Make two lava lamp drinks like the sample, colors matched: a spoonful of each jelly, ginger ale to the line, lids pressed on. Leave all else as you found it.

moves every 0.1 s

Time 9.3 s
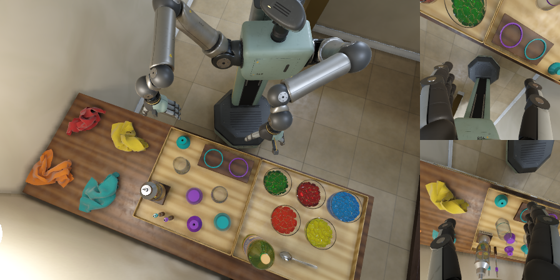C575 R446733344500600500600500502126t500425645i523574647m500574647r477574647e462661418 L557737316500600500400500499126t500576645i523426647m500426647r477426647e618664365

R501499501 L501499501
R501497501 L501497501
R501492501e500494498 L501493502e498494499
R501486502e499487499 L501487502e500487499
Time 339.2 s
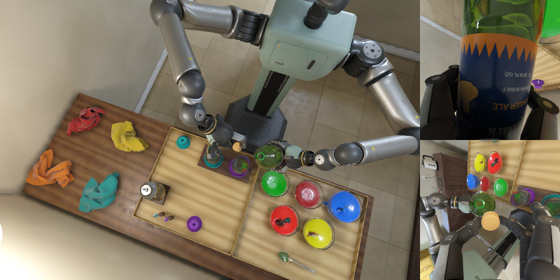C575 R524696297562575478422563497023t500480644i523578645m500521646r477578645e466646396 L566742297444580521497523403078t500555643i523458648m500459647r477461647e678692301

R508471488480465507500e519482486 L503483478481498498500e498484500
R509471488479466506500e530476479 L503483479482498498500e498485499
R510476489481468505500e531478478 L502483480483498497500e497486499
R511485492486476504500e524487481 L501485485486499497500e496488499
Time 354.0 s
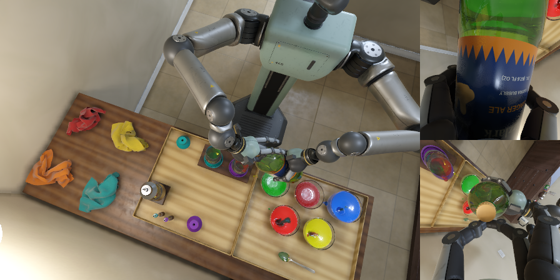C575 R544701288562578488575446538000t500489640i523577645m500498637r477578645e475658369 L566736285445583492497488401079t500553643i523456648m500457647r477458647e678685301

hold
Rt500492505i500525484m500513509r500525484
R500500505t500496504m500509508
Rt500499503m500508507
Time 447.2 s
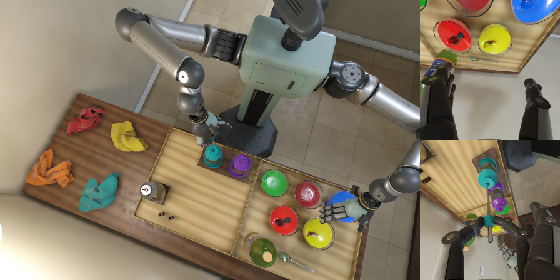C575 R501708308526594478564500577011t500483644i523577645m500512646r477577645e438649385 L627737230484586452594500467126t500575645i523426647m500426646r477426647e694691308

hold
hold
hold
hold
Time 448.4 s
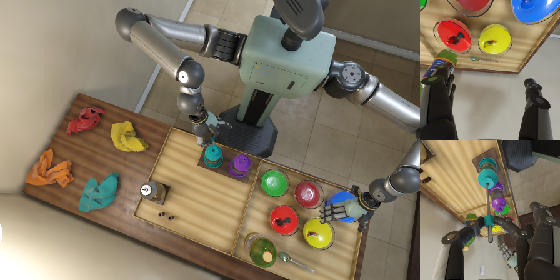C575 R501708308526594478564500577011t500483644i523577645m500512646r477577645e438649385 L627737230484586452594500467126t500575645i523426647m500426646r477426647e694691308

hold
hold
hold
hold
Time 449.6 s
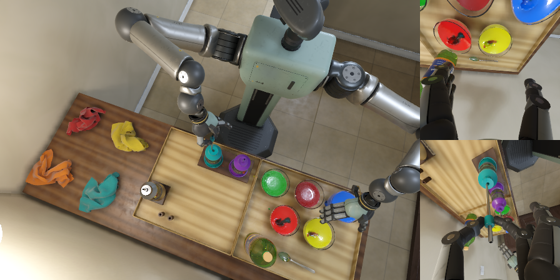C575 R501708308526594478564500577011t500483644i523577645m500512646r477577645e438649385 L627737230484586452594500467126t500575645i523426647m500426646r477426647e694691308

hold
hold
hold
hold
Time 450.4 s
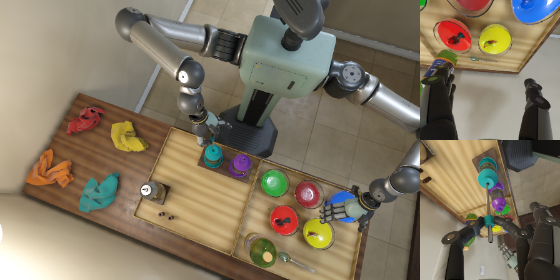C575 R501708308526594478564500577011t500483644i523577645m500512646r477577645e438649385 L627737230484586452594500467126t500575645i523426647m500426646r477426647e694691308

hold
hold
hold
hold
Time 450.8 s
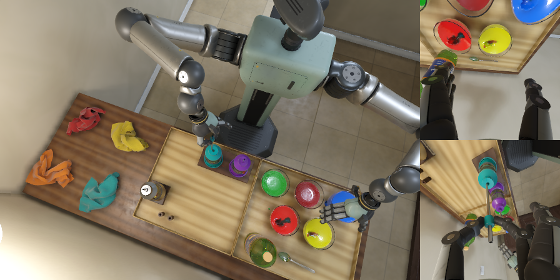C575 R501708308526594478564500577011t500483644i523577645m500512646r477577645e438649385 L627737230484586452594500467126t500575645i523426647m500426646r477426647e694691308

hold
hold
hold
hold
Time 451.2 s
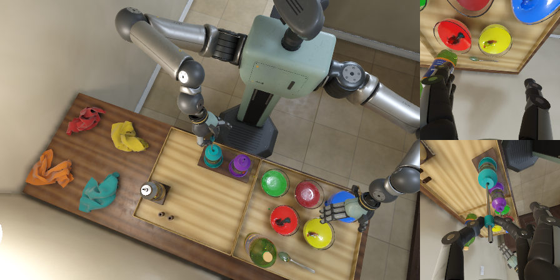C575 R501708308526594478564500577011t500483644i523577645m500512646r477577645e438649385 L627737230484586452594500467126t500575645i523426647m500426646r477426647e694691308

hold
Rt500514494m500477489
hold
hold
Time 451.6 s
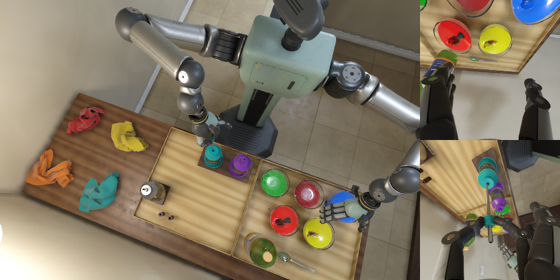C575 R501708308526594478564500577011t500483644i523577645m500512646r477577645e438649385 L627737230484586452594500467126t500575645i523426647m500426646r477426647e694691308

hold
hold
hold
R500500501
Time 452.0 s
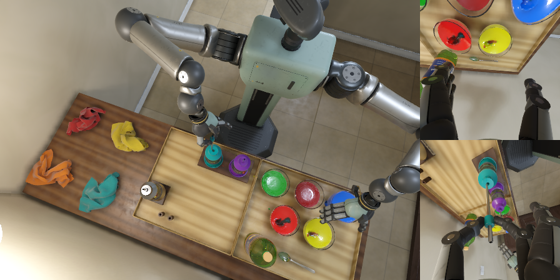C575 R501708308526594478564500577011t500483644i523577645m500512646r477577645e438649385 L627737230484586452594500467126t500575645i523426647m500426646r477426647e694691308

R500501500500500499500
R500502500501500498500
R500503500501500497500
R500504500
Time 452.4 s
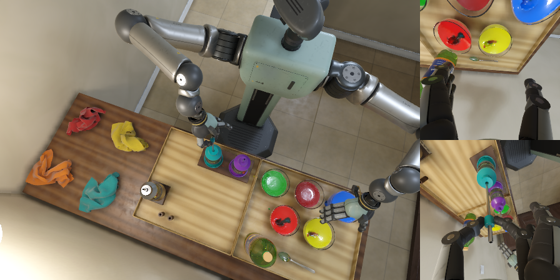C575 R501709307529593479564497577011t500483644i523577645m500512646r477577645e438650384 L627737230484586452594500467126t500575645i523426647m500426646r477426647e694691308

R499504500501500499500
R500503501
hold
R500500502
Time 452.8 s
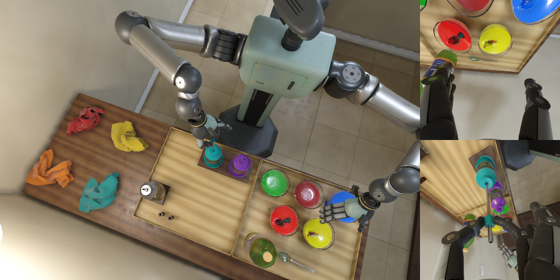C575 R501710307529594480564496577011t500483644i523577645m500512646r477577645e437651384 L627737230484586452594500467126t500575645i523426647m500426646r477426647e694691308

hold
hold
hold
hold
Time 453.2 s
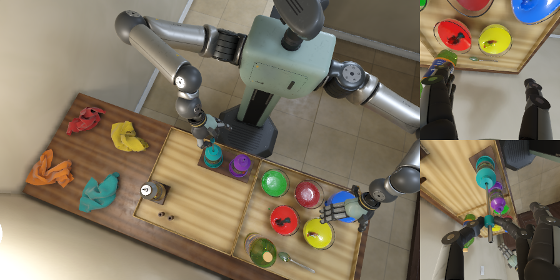C575 R501710307529594480564496577011t500483644i523577645m500512646r477577645e437651384 L627737230484586452594500467126t500575645i523426647m500426646r477426647e694691308

hold
hold
hold
hold
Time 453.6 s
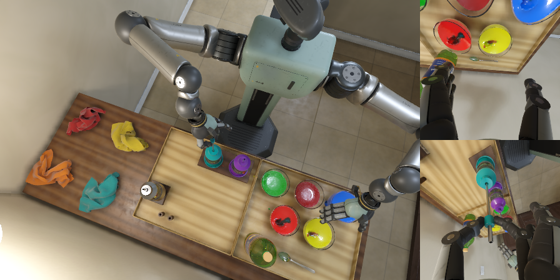C575 R501710307529594480564496577011t500483644i523577645m500512646r477577645e437651384 L627737230484586452594500467126t500575645i523426647m500426646r477426647e694691308

hold
hold
hold
hold
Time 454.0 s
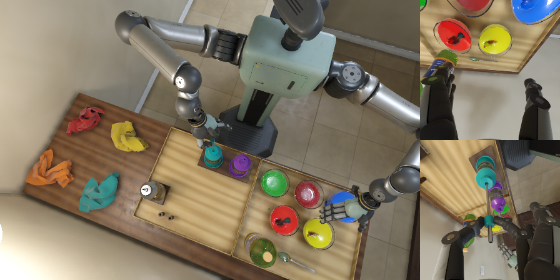C575 R501710307529594480564496577011t500483644i523577645m500512646r477577645e437651384 L627737230484586452594500467126t500575645i523426647m500426646r477426647e694691308

hold
hold
hold
hold
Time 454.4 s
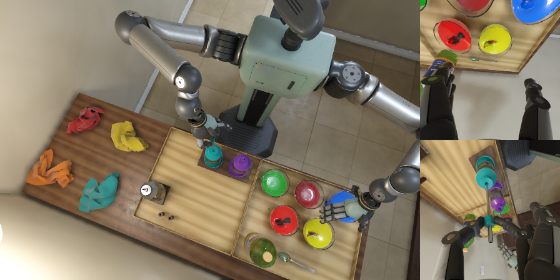C575 R501710307529594480564496577011t500483644i523577645m500512646r477577645e437651384 L627737230484586452594500467126t500575645i523426647m500426646r477426647e694691308

hold
hold
hold
hold
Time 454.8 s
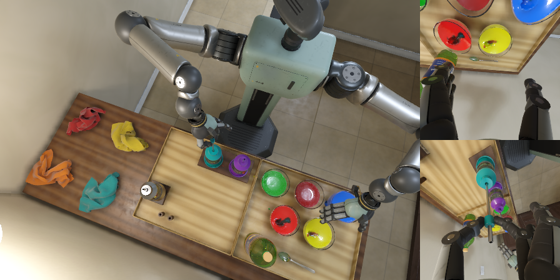C575 R501710307529594480564496577011t500483644i523577645m500512646r477577645e437651384 L627737230484586452594500467126t500575645i523426647m500426646r477426647e694691308

hold
hold
hold
hold
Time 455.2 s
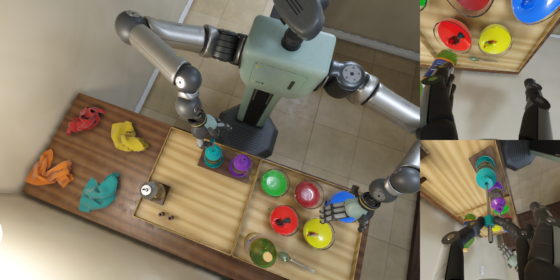C575 R501710307529594480564496577011t500483644i523577645m500512646r477577645e437651384 L627737230484586452594500467126t500575645i523426647m500426646r477426647e694691308

hold
hold
hold
hold
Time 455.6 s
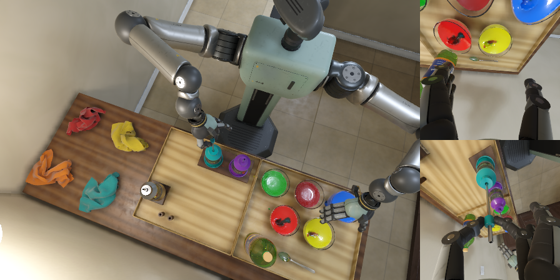C575 R501710307529594480564496577011t500483644i523577645m500512646r477577645e437651384 L627737230484586452594500467126t500575645i523426647m500426646r477426647e694691308

hold
hold
hold
hold
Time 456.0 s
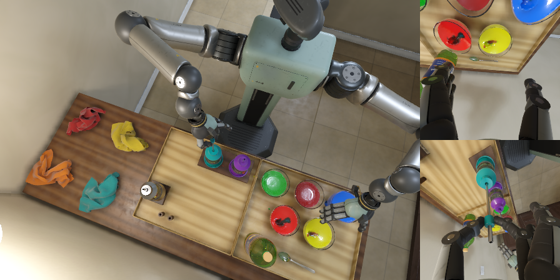C575 R501710307529594480564496577011t500483644i523577645m500512646r477577645e437651384 L627737230484586452594500467126t500575645i523426647m500426646r477426647e694691308

hold
hold
hold
hold
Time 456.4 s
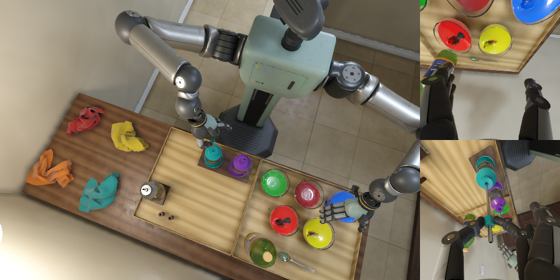C575 R501710307529594480564496577011t500483644i523577645m500512646r477577645e437651384 L627737230484586452594500467126t500575645i523426647m500426646r477426647e694691308

hold
hold
hold
hold
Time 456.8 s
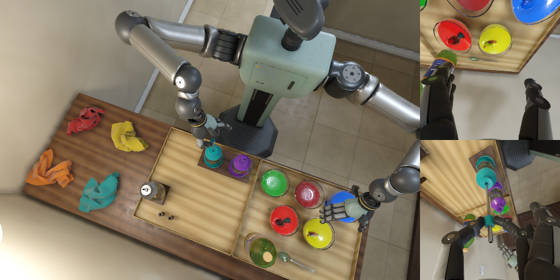C575 R501710307529594480564496577011t500483644i523577645m500512646r477577645e437651384 L627737230484586452594500467126t500575645i523426647m500426646r477426647e694691308

R500501501
R500502501
R500504502
R499505502
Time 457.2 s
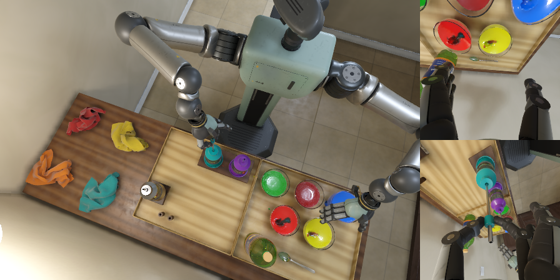C575 R501712307529594480564496577011t500483644i523577645m500512646r477577645e437651383 L627737230484586452594500467126t500575645i523426647m500426646r477426647e694691308

R499506502
R500505501
R500504501
R500503501
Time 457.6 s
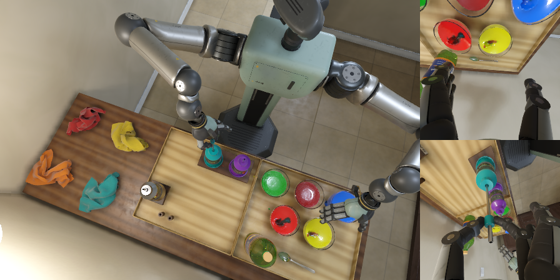C575 R501714307529594480564496577011t500483644i523577645m500512646r477577645e437652383 L627737230484586452594500467126t500575645i523426647m500426646r477426647e694691308

hold
hold
R499499502
hold
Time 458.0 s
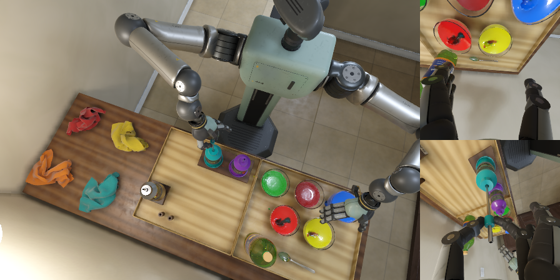C575 R501714307529594480564496577011t500483644i523577645m500512646r477577645e437653383 L627737230484586452594500467126t500575645i523426647m500426646r477426647e694691308

hold
hold
hold
hold
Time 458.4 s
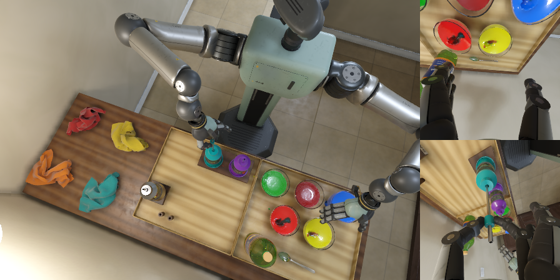C575 R501714307529594480564496577011t500483644i523577645m500512646r477577645e437653383 L627737230484586452594500467126t500575645i523426647m500426646r477426647e694691308

hold
hold
hold
hold
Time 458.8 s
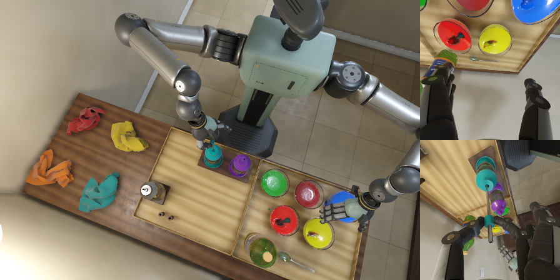C575 R501714307529594480564496577011t500483644i523577645m500512646r477577645e437653383 L627737230484586452594500467126t500575645i523426647m500426646r477426647e694691308

R500502502
R500506502
R500513501e498503499
R500519501e498505498
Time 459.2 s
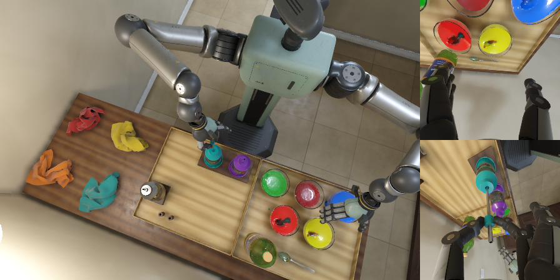C575 R501719307529594480564496577011t500483644i523577645m500512646r477577645e436653383 L627737230484586452594500467126t500575645i523426647m500426646r477426647e694691308

R500525501e495510497
R499530502e495513495
R499532502e495513494
R499533501e495513494
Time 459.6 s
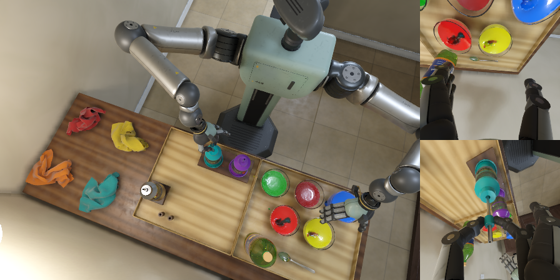C575 R501732307529594480564496577011t500483644i523577645m500512646r477577645e434658381 L627737230484586452594500467126t500575645i523426647m500426646r477426647e694691308

R500532501e497512493
R500531502e497512493
R500525502e497511494
R499520501e498509494
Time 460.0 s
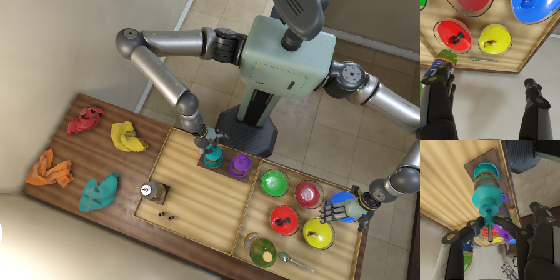C575 R501744307530593480564496577011t500483644i523577645m500512646r477577645e433663379 L627737230483586452594500467126t500575645i523426647m500426646r477426647e694691308

R499513501e499505496
R499507502t500510497m500482492
R500502502t500503499m500494498
Rt500499500m500499500
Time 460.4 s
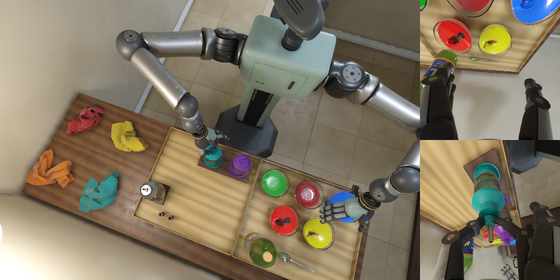C575 R501747307529593480564497577013t500483644i523577645m500514647r477577645e433665378 L627737230483586452594500467126t500575645i523426647m500426646r477426647e694691308

Rm500500499
R499502501t500499500m500500499
Rt500498500m500500499
Rt500495501i500503499m500502500r500503499
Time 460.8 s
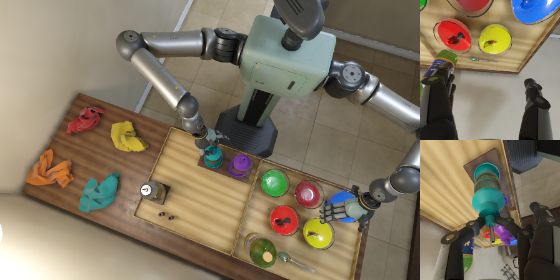C575 R501747306529593480564497577015t500483643i523578645m500516647r477577645e433665378 L627737230484586452594500467126t500575645i523426647m500426646r477426647e694691308

Rt500489501i500510495m500508500r500510495
Rt500485502i500514492m500512500r500514492
R499501502t500484502i500514492m500512500r500514492
Rt500485502i500512492m500506500r500512492
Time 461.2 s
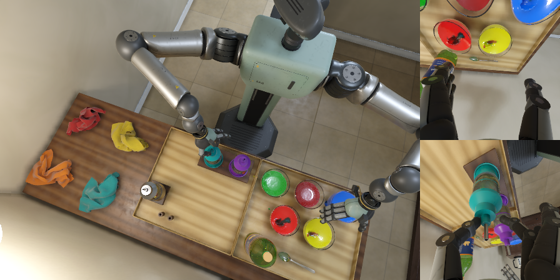C575 R501747307529593480564497577035t500474644i523592637m500527646r477591637e433665378 L627737230483586452594500467126t500575645i523426647m500426646r477426647e694691307

Rt500487502i500509494m500501500r500509494
Rt500489502i500508494m500498500r500508494
Ri500506495
Rt500495501r500505496
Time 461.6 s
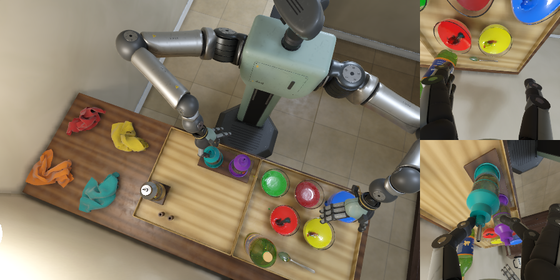C575 R501747307529593480564497577043t500465645i523601630m500526646r477600631e433665378 L627737230484586452594500467126t500575645i523426647m500426646r477426647e694691307

Rt500498501i500502498
Rt500500501
Rt500502501
Rt500503500
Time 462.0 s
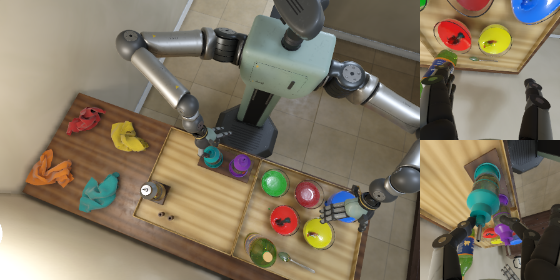C575 R501747307529593479564497577042t500466645i523602629m500525646r477603629e433665378 L627737230483586452594500467126t500575645i523426647m500426646r477426647e694691307

Rt500503500
Rt500503500
Rt500503500
Rt500503500
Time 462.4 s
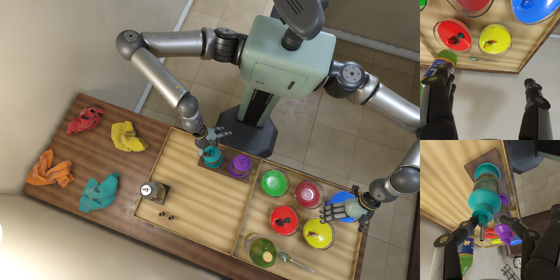C575 R501747306529593479564497577038t500469645i523602629m500525646r477603629e433665378 L627737230484586452594500467126t500575645i523426647m500426646r477426647e694691307

hold
Rt500502501
hold
hold
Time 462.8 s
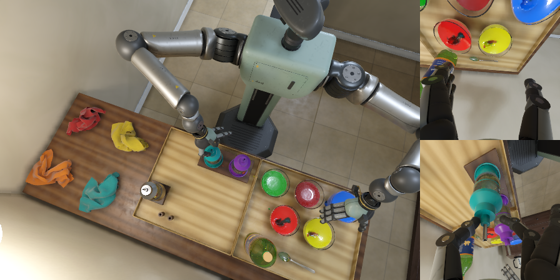C575 R501746307529593479564497577034t500473645i523602629m500525646r477603629e433665378 L627737230484586452594500467126t500575645i523426647m500426646r477426647e694691307

Rt500499501
Rt500498501
Rt500497501
Rt500496501
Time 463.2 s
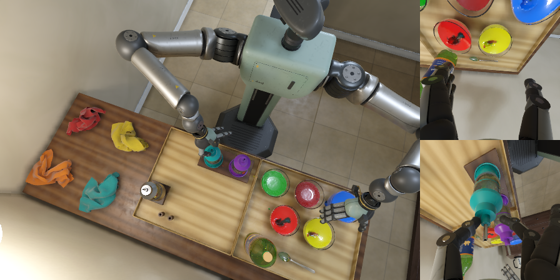C575 R501746307529593479564497577034t500474645i523602629m500525646r477603629e433665378 L627737230484586452594500467126t500575645i523426647m500426646r477426647e694691307

hold
Rt500496501
R500501502t500496501
R499496502t500496501
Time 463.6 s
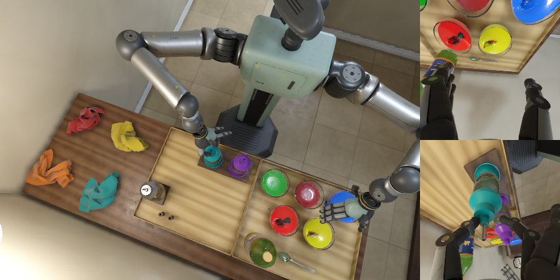C575 R501746307529594480564497577036t500471645i523602629m500525646r477603629e433665378 L627737230484586452594500467126t500575645i523426647m500426646r477426647e694691307

R497489503
R496477504t500499500
R493468505500501500500t500502499
R485465506500508500500t500504499
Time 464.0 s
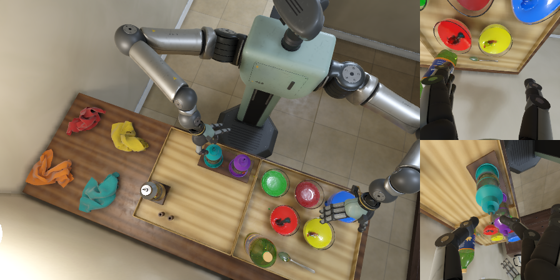C575 R498736308529593479565497576037t500470645i523602629m500525646r477603629e433662382 L627737230484586452594500467126t500575645i523426647m500426646r477426647e694691308

R474467506500516501500t500500499m500503500
R461469506501525502500t500496500m500506500e497495527
R452471506502531502500t500492500m500510500e498496526
R448471506502535502500t500489500m500511500e501492524
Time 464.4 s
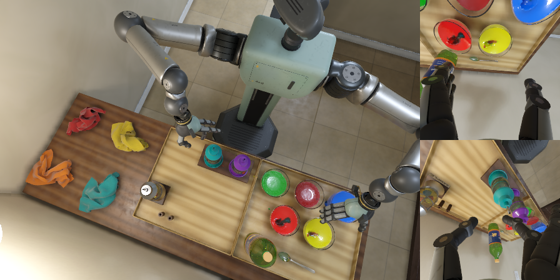C575 R481723310517594471589497545047t500467645i523602629m500532646r477603629e431661394 L627737230484586452594500467126t500575645i523426647m500426646r477426647e694691308

R450473505502534503500t500488500m500512500e503489519
R461478504501527503500t500490500m500509500e505487512
R474485503501519502500e505488507
R487492502501510502500e504490502
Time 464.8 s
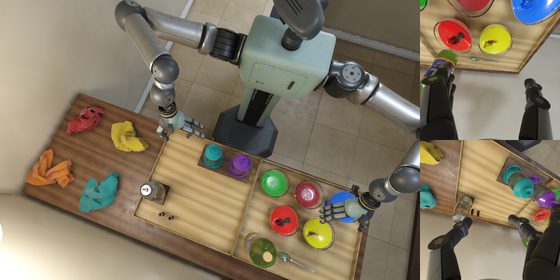C575 R466715312504595469599499510068t500457645i523602629m500542646r477603629e433657401 L627737230484586452594500467126t500575645i523426647m500426646r477426647e694691307

R496498501500503501500
R499500501
hold
hold
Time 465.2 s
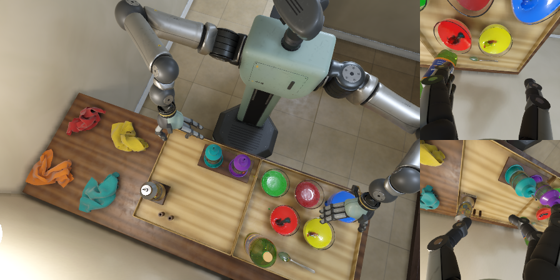C575 R465715312503595469600500510069t500456645i523602629m500543646r477603629e433656401 L627737230484586452594500467126t500575645i523426647m500426646r477426647e694691307

hold
hold
hold
hold
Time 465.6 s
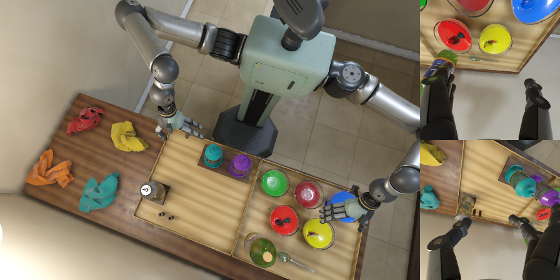C575 R465715312503595469600500510069t500456645i523602629m500543646r477603629e433656401 L627737230484586452594500467126t500575645i523426647m500426646r477426647e694691307

hold
hold
hold
hold
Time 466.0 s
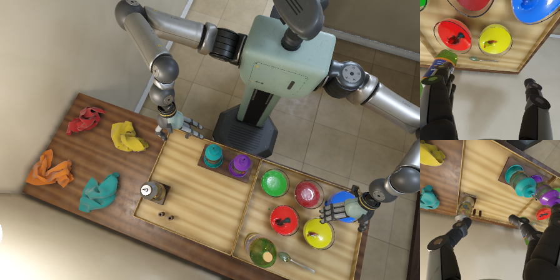C575 R465715312503595469600500510069t500456645i523602629m500543646r477603629e433656401 L627737230484586452594500467126t500575645i523426647m500426646r477426647e694691307

hold
hold
hold
hold
